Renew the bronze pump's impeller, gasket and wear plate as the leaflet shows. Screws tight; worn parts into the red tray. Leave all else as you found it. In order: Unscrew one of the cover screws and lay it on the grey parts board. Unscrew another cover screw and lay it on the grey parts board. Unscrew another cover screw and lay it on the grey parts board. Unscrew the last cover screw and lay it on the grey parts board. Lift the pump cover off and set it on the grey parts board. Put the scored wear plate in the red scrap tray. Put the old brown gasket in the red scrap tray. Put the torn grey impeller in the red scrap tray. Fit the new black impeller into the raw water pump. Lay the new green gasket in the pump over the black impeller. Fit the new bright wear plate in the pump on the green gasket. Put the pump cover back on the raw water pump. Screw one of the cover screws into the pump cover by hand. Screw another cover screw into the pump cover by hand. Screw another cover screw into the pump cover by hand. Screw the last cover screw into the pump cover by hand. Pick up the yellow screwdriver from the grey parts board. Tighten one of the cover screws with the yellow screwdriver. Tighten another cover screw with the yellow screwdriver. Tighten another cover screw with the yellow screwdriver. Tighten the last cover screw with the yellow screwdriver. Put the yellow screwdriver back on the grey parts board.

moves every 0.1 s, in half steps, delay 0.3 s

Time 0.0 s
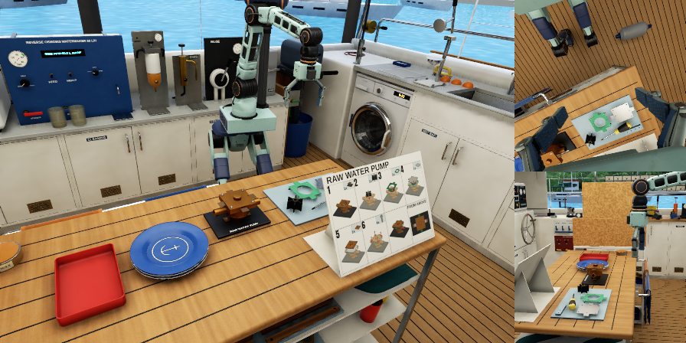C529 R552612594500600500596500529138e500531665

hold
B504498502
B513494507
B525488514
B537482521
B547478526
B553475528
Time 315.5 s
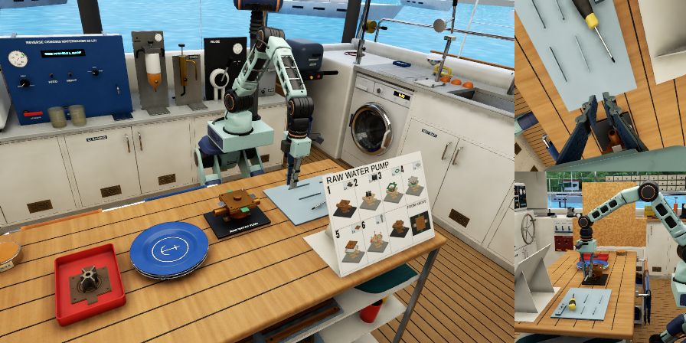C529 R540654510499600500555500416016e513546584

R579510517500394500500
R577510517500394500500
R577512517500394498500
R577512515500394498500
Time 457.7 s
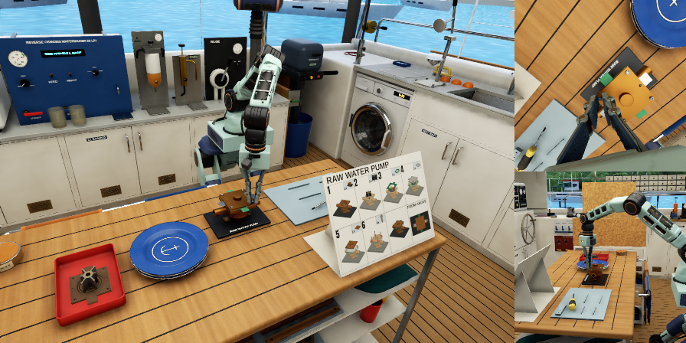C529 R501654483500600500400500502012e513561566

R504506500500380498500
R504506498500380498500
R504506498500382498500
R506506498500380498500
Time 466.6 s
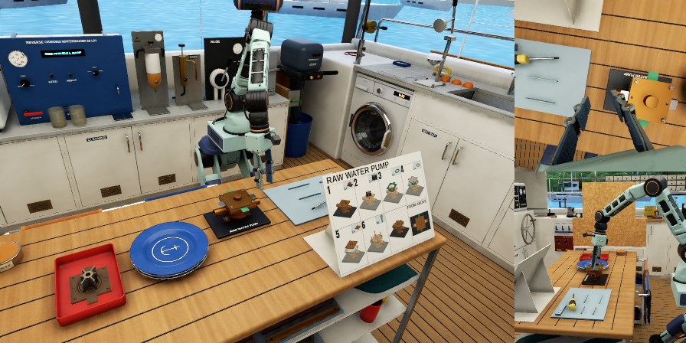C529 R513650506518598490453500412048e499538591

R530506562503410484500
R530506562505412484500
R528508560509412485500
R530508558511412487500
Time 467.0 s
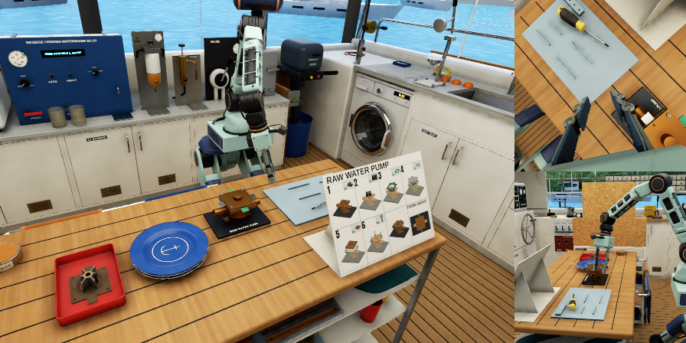C529 R519651520531595505517500401048e494538590

R535508552513410489500
R541506537513414489500
R553506521515412491500
R560508504516412495500
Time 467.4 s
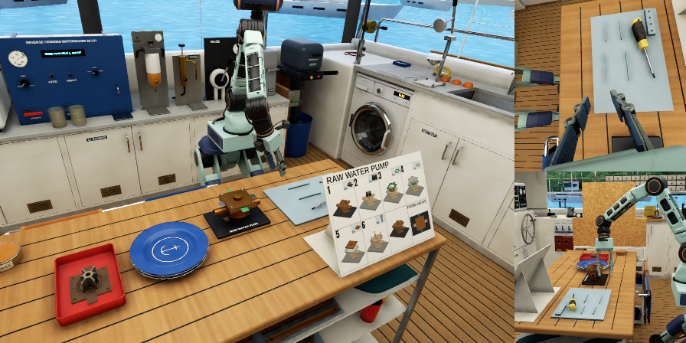C529 R525652533528590532574500433048e496542583

R568508494516412499500
R569508487514414501500
R571508487514414503500
R573508487514412505500
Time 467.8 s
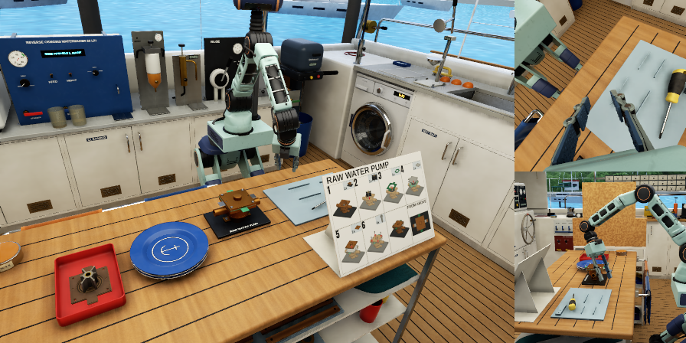C529 R537653536503584553600500494048e508555569

R573510487513410509500
R567508490511418509500
R548506495507442508500
R526506498502468506500e554538527
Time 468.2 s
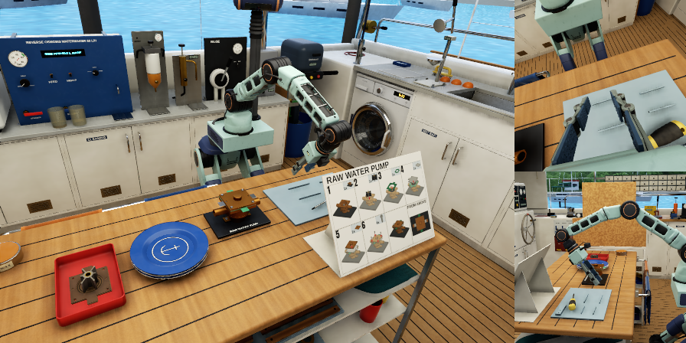C529 R552655533465578552583499556048e529577563

R510506497500480504500e555520541
R514502499500482502500e557518548
R512498499498488500500e540510535
R506496498e519506519
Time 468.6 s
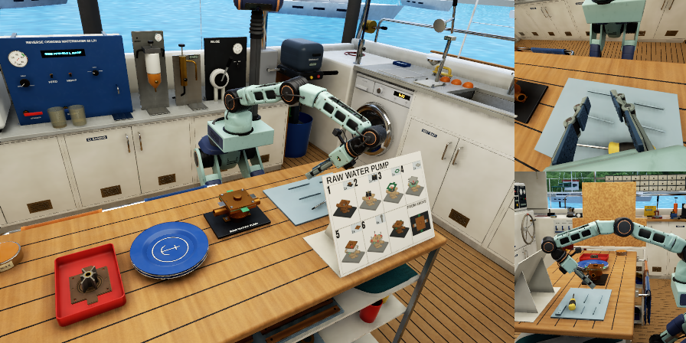C529 R561656532443573539556499583048e543588569

hold
hold
hold
hold
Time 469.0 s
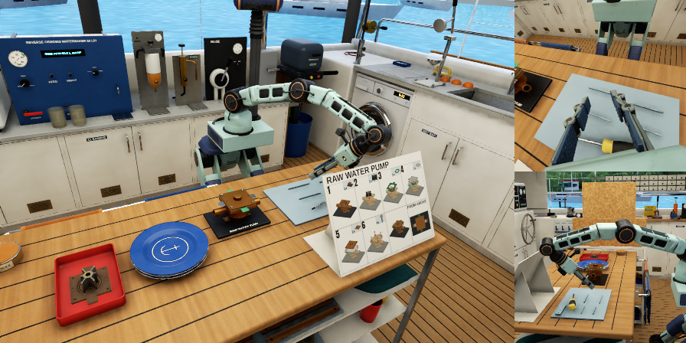C529 R563656532441573534550500587048e548590574

hold
R514502499500484498500
R530502496498466496500
R542502495498452496500
R544502493498446496500
R548504493498442494500
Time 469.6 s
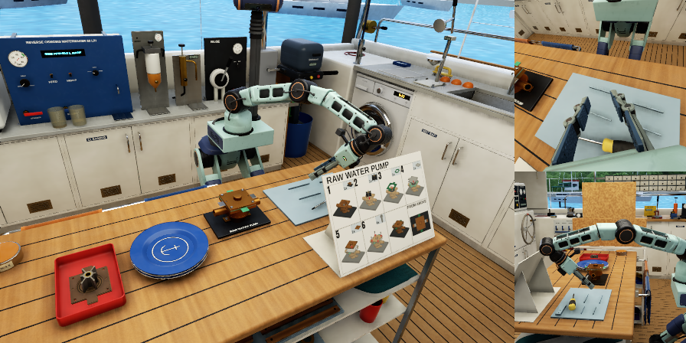C529 R565656531439574529543500590048e550590576

R548504493500442496500
R546508493498444504500
R544516493497446512493
R540522495493450522500
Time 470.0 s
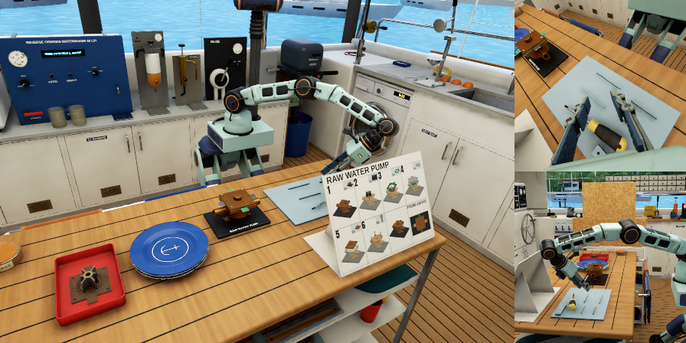C529 R574657530435576503504500600048e555587586

R532526496488456531500
R530528498484458535500
R530528498482458533500
R524522498484466527500
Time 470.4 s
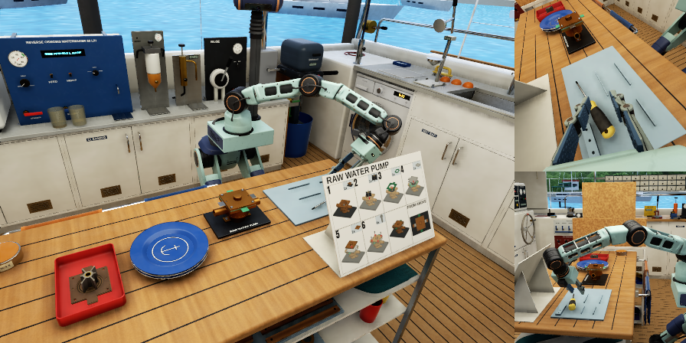C529 R583660528430567474466500594041e562593595

R518518499485474521500
R510510497491486511500
R504504500
hold
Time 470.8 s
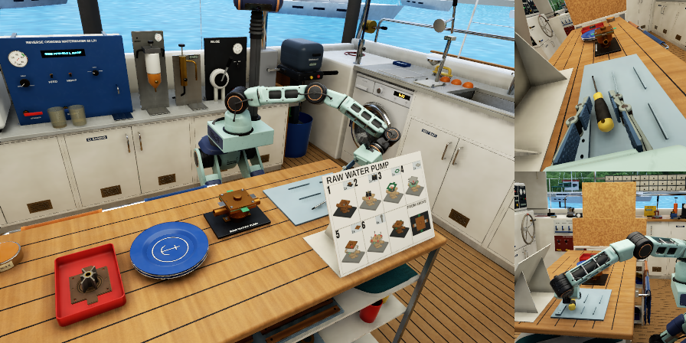C529 R589665528428546448441499581041e568602605

hold
R496508500
R494518498500498500500
R496524498
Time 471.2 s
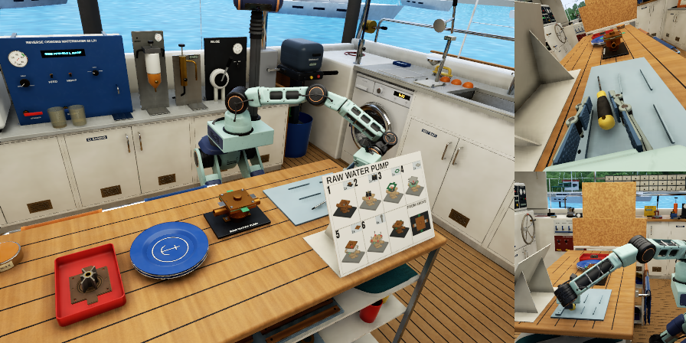C529 R590666528429542444438500578041e569602606

R498524500
R498520502
R496514504
R495506508
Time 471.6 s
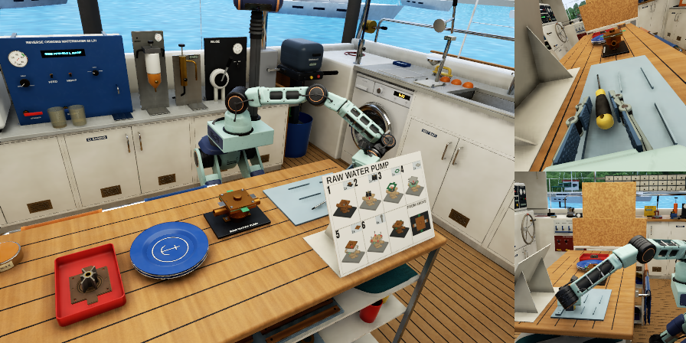C529 R589670528429542443437500578041e569604606

R493502512
R495502508
R496506502
R500510498
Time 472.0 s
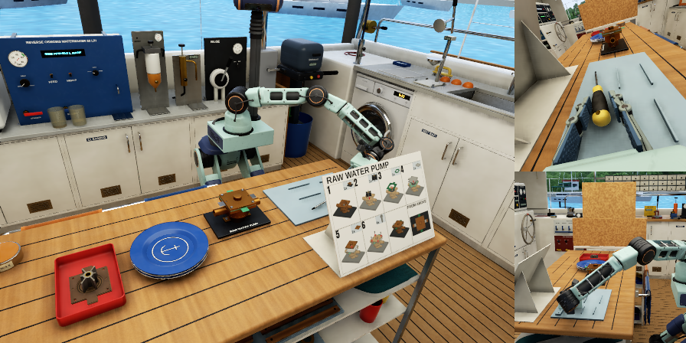C529 R588672529429542443437500578041e569603608

R502512498
R502510498
R500506500
R500504500
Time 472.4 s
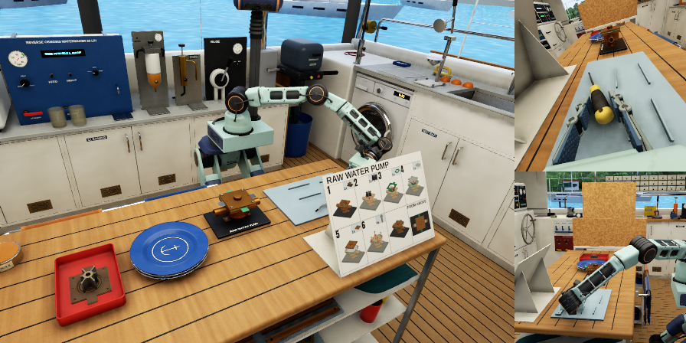C529 R587674530429542443437500578041e569604607

R500504500500500500490
R500504500500500500490
R500504500502500500490
R500504500502500498490
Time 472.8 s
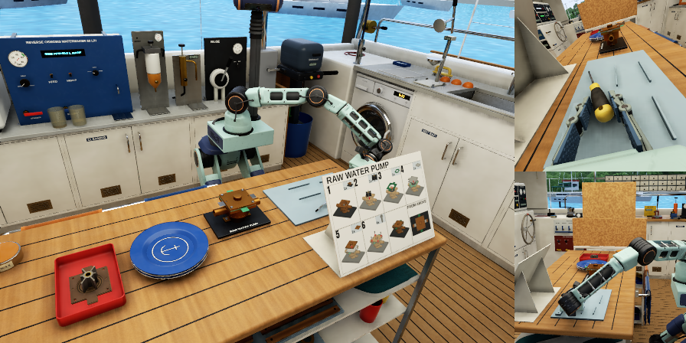C529 R588675529429542443437500578041e569605607

R500504500500500498490
R500504500500500500490
R500504500502500500490
R500504500502500500490
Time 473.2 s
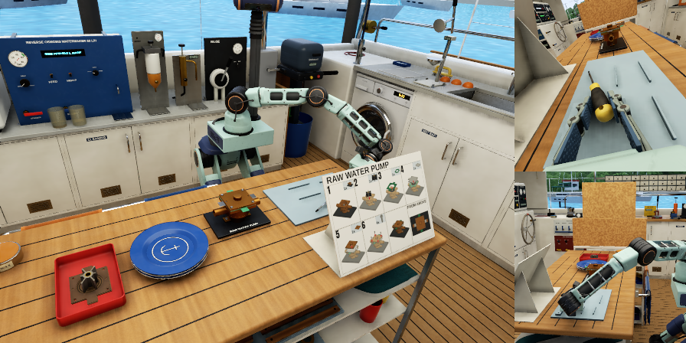C529 R588675529429542443437500578036e569604607

R500504500500500500490
hold
R500504500502500500510
R500504500502500498507
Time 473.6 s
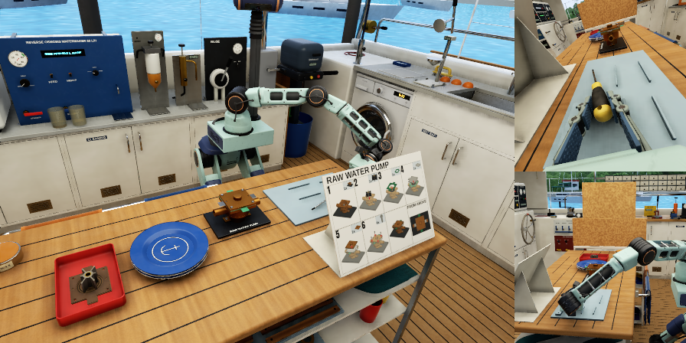C529 R588675529429542443437500578033e569605607

hold
R500504500500500500500
R500504500500498500500
R500504500500492500500
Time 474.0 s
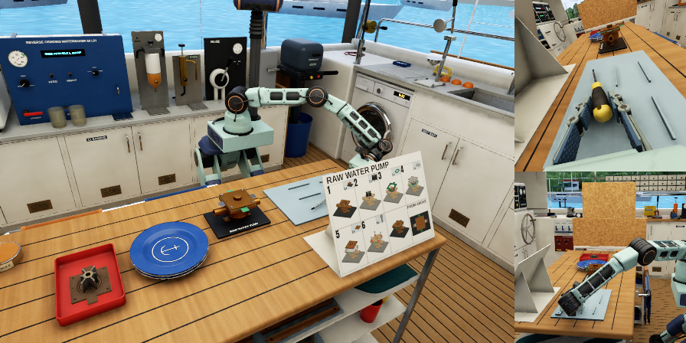C529 R588675529429542443438500578040e569604607

R500502500500486500500
hold
R500502500502496500500
hold
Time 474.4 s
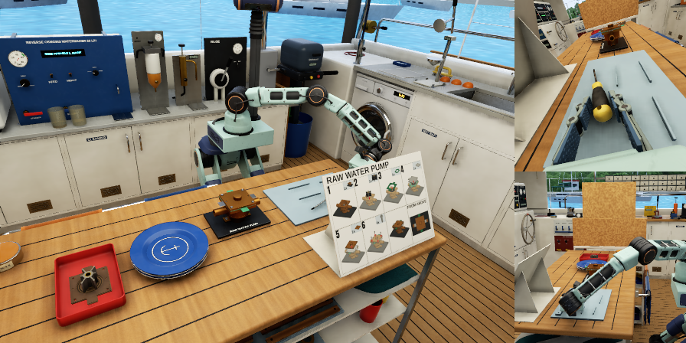C529 R588675529431542441435500576041e569601610

R500504500500500500460
hold
hold
hold
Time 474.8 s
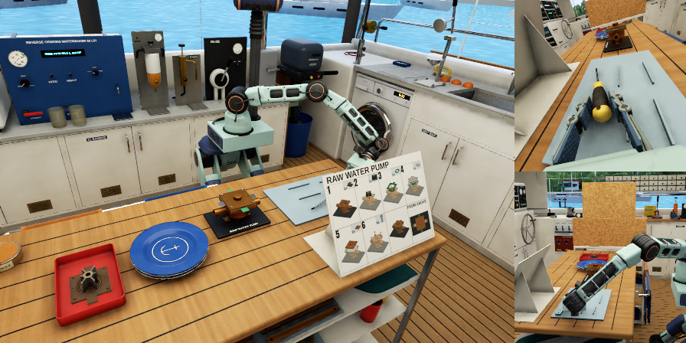C529 R587675529433542439432500574040e569600610

hold
hold
hold
hold
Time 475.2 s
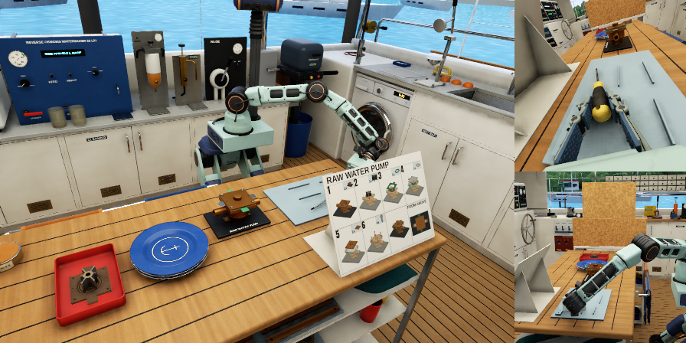C529 R588675529433542439432500574032e569600610

R500474500502500498500
R498446498
R494422494506502494500
R489418489509508489500e474430494
R479414481515512483500e465422480
R470416474521516477500e452418465
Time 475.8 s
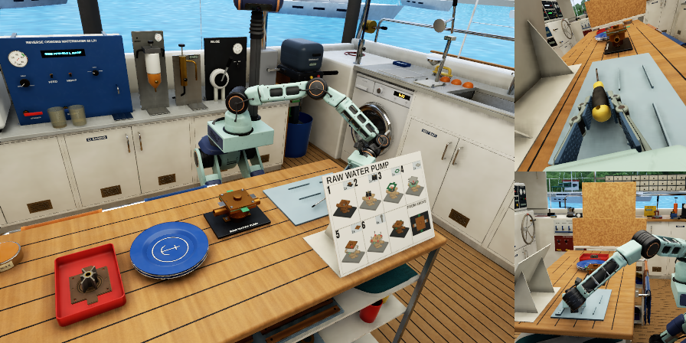C529 R587667529434544439432500573032e567591611

R458412465524518468500
R447408457528522462500
R439410456527522460500
R433414454525522460500
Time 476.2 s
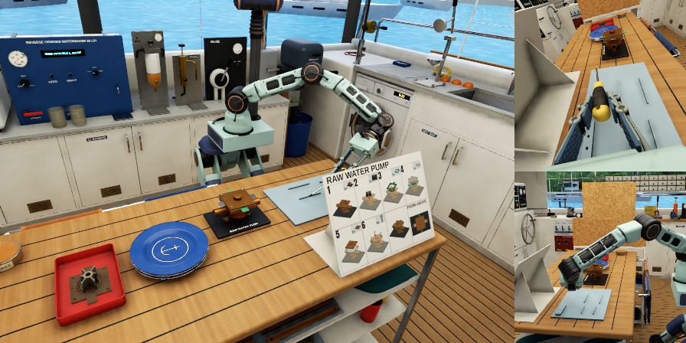C529 R582649525437561452439500580032e556573604

R427420457521520461500
R421424457519520459500
R413432462517518459500
R407438464517514461500
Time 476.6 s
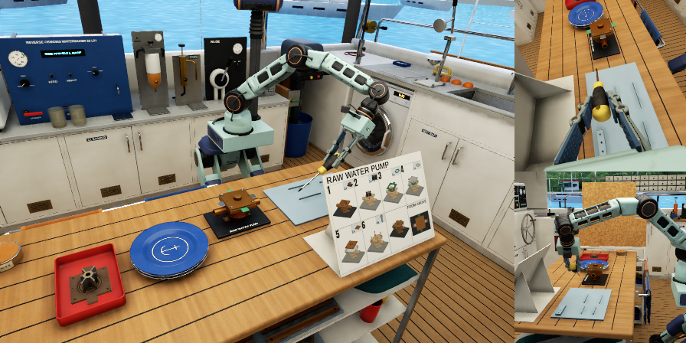C529 R568630515454585476453500588032e537556593

R400446468516510463500
R394456475514506463500
R390464479512498465500
R387472481512492469500
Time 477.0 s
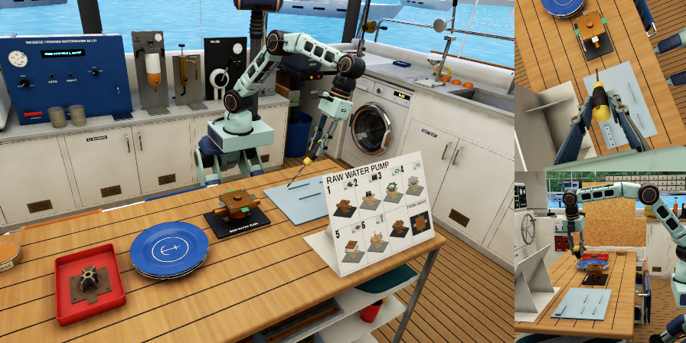C529 R549616507481598493464500593032e516546588

R387482483512484473500
R385488481512478473500
R382494480512472475500e449520451
R384502477513468477500e450534435
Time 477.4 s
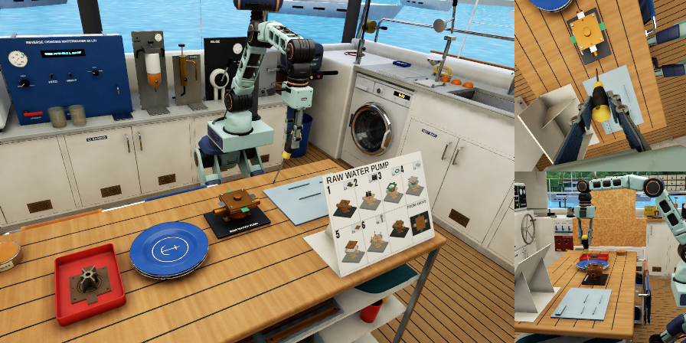C529 R525609503506600502462500592032e499541586

R392508477515466479500e447550421
R400512476513468483500
R435526482509480489500
R471534492504492496500
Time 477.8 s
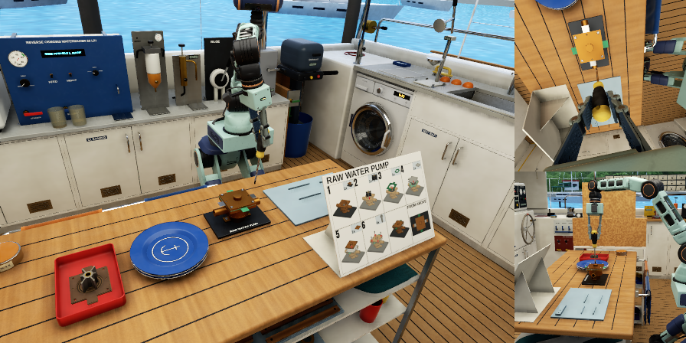C529 R501608498524596515443501582032e487548573

R496522498500496500500
R500508500
hold
hold
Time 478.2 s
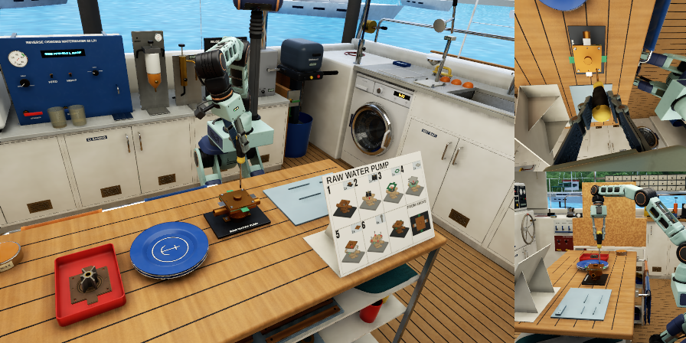C529 R489613495528593524433501574032e482554565

R509500515
R518502527
R513500521500500500500
R505502508502500500500
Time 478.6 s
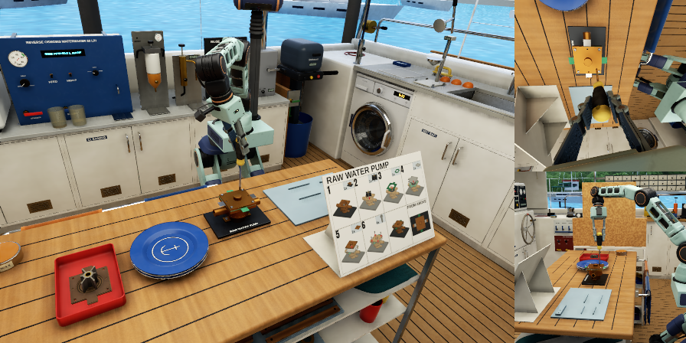C529 R489614495528593524432501574032e482553567

R500504500
R500506500
R500506500
R500508500
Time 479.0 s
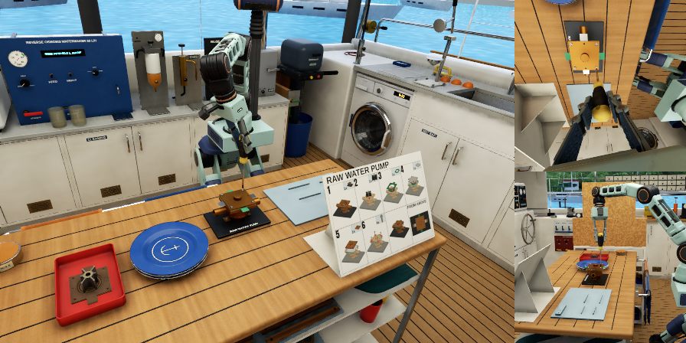C529 R491614499528593524432501574032e483551569

R500508500
R500506500500504498500
R500506500500522498500
R500506502500542500500
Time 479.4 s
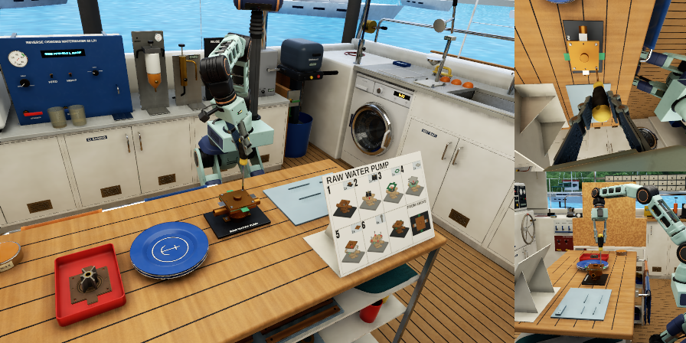C529 R491616499528593524432501574032e483551569

R500506504500558500500
R500506504502566500500
R500506502502568500500
R500506504502572500500
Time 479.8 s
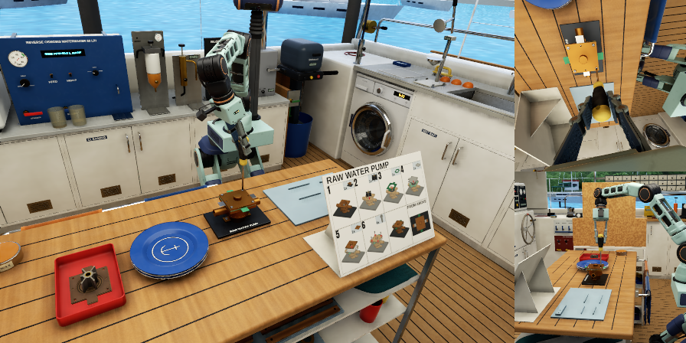C529 R491616499533593517450502587032e483546575

R500506504502570500500
R500506504502570500500
R502506504504570500500
R502504504502570500500
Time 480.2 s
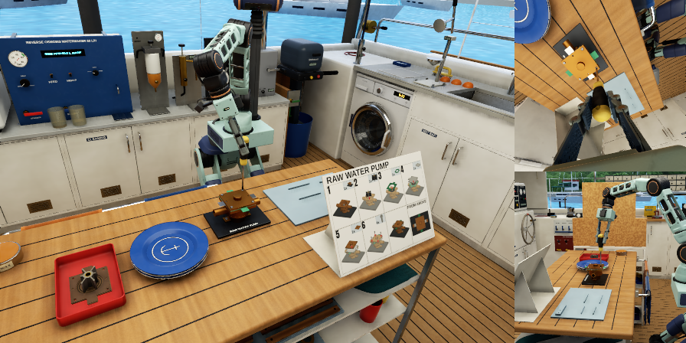C529 R491616500538593498499503600032e484538588

R502504504502570500500
R502504504504570500500
R502504504504560498500
R502504504504546498500
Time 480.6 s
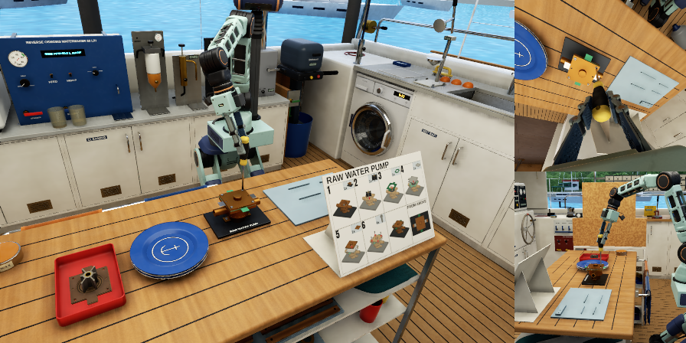C529 R491616501532592479549503587032e485533602

R502504502504526498500
hold
hold
R502504502504522498500
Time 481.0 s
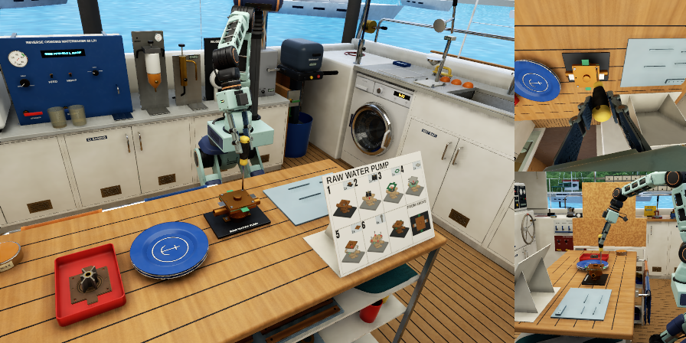C529 R491616502521592468578503562032e486531609

R504504502504542498500
R504504504502552498500
R504504502502558498500
R504504502502560496500
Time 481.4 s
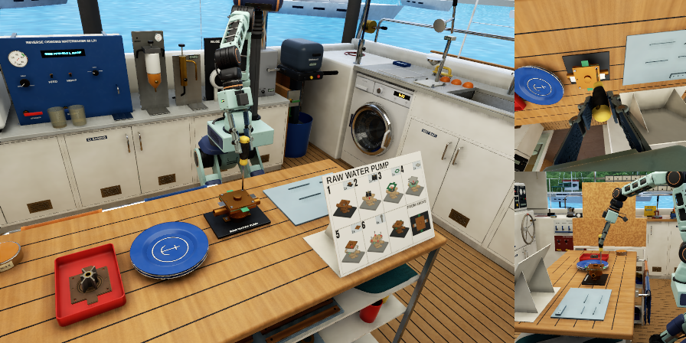C529 R492616502518593467585503553032e486530611

R504504502502558496500
R504504502502554496500
R504504500502544496500
R502504500502528496500
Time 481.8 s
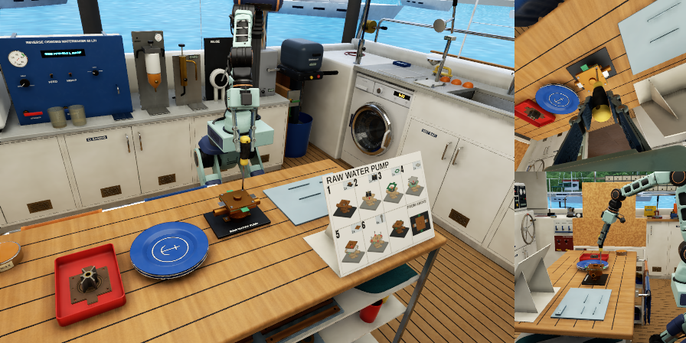C529 R492616502503592462599503516032e487530614

hold
hold
hold
R502504498502520498500
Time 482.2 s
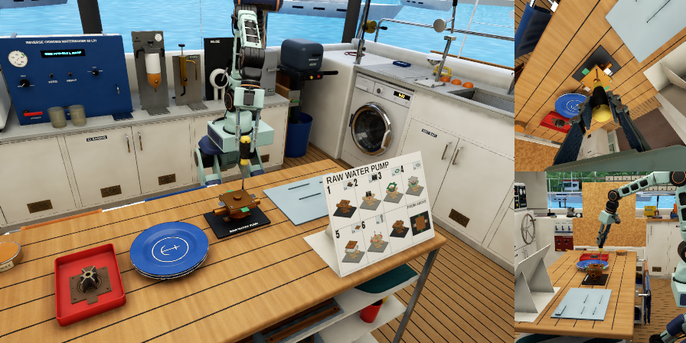C529 R493616502495592462600503493032e488530613

R502504498502534498500
R504504500500540498500
R502504500500544496500
R502504498500540496500
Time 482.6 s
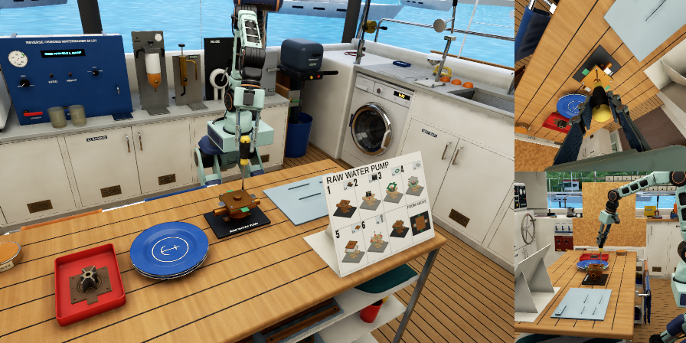C529 R493616502492593463599503485032e489530612

R502504498502534498500
R502504500500522500500
R500504500500512500500
hold
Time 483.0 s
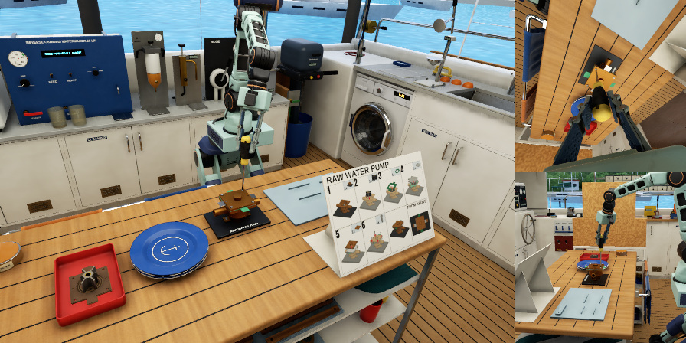C529 R494616502484593466592502460034e492531610

hold
R498504500502494498500
R498500500502486500500
R498482500502486500500
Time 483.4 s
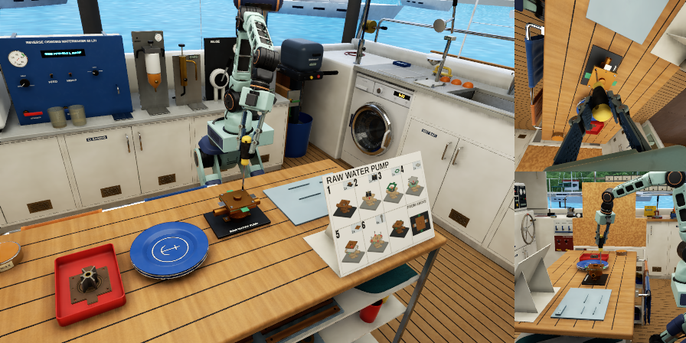C529 R494616502481592467589502455033e492531609

R498464496502488500500
R491464487500468500500
R486482477500442500500
R482492471500426500500
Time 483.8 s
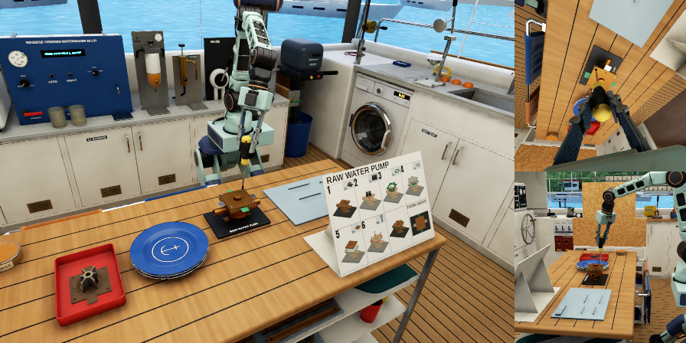C529 R493614502485593466593502463033e490531611

R482496467500420500500
R482500465498416500500
R482502465498414500500e498516444
R482500463498414500500
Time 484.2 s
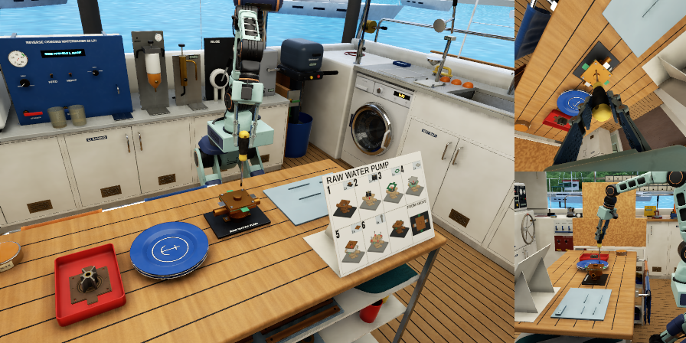C529 R491610497501593463600501505033e488531608

R484500463500414500500
R481500461500412500500
R481502461498412500500
R483502461498414500500
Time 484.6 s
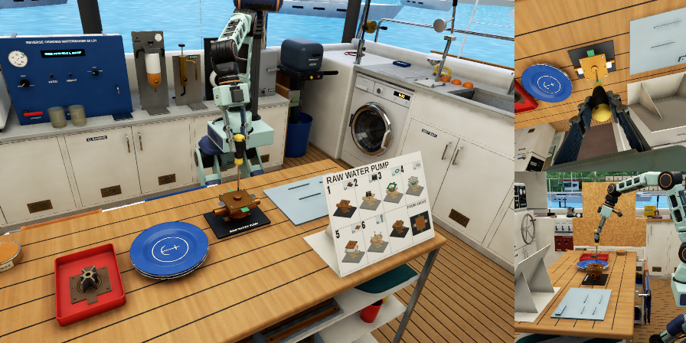C529 R487610489523593471577501563033e486536593

R486502463498416500500
R490512471498438498500
R493524484498462498500
R498520494498484500500
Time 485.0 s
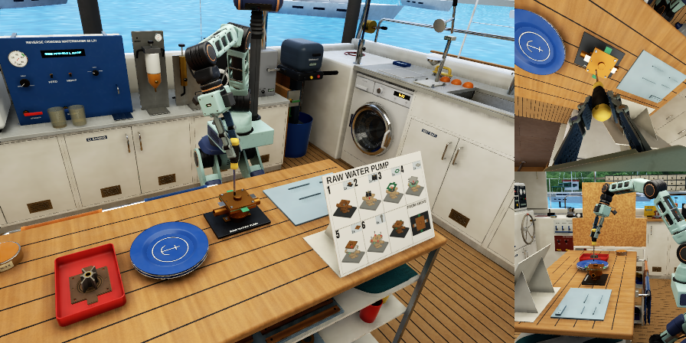C529 R483610481536593491523501597033e479551569

hold
hold
R500498500500500500500
hold
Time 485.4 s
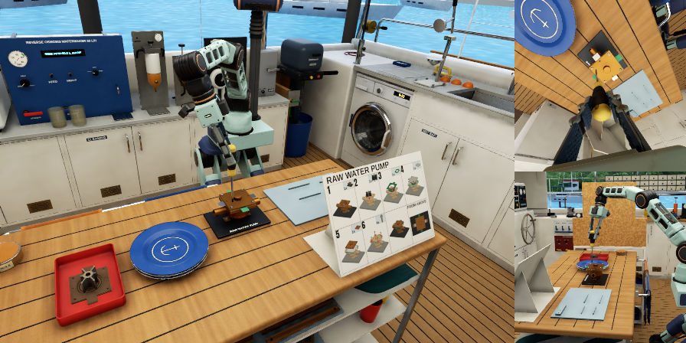C529 R482614477538593500498501600033e476557563

hold
R503500486502498504500
R504502474504498506500
R505506478
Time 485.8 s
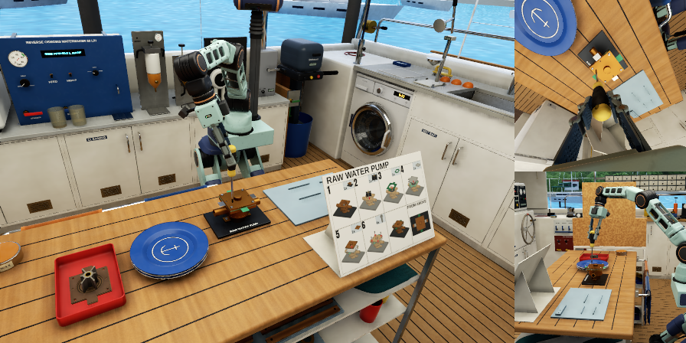C529 R482614477538593500498501600033e476557563

R502504494
R500502500498500500500
R500504500
R500506500
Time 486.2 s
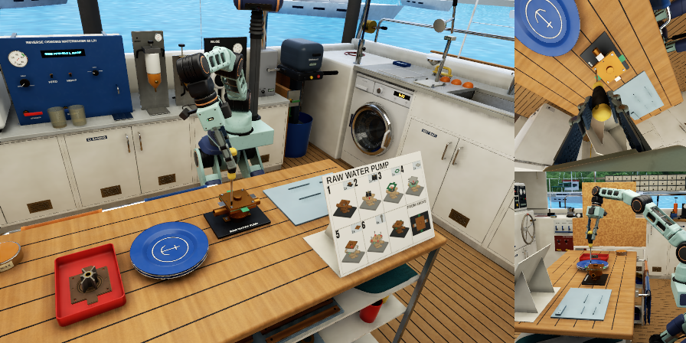C529 R483614474535594502497499600033e475564557

R500506500
R500508500
R500508500500504500500
R500506502500522500500
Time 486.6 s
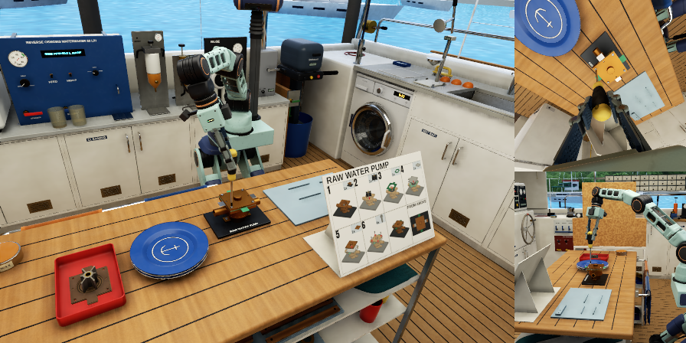C529 R483615474535594502497500600033e476563558

R500506502502542500500
R502506502502558500500
R502506502502566500500
R502504504502570502500
